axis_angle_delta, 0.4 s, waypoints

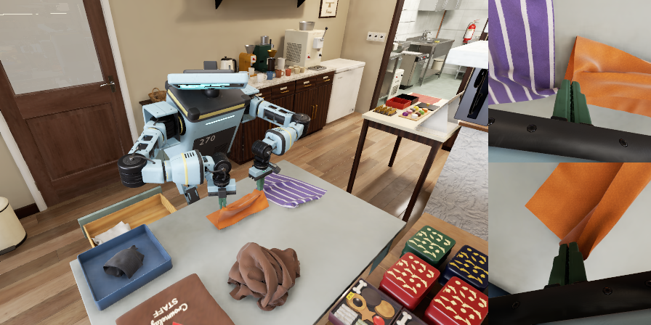R 435 -208 910, -1 0 -100, 56 83 0, 2. L 417 30 882, 0 0 -100, -1 -100 0, 2. Base. Camera 1153 -716 1649, -65 56 -51, 66 75 0

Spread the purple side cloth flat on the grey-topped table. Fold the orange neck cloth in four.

right position: 1.8 0.0 -0.1; rotation: 0.03 -0.02 1.00 13.2; gripper: 0.3
left position: 1.0 -0.1 0.5; gripper: 0.5
base: 0.0 0.0 0.0
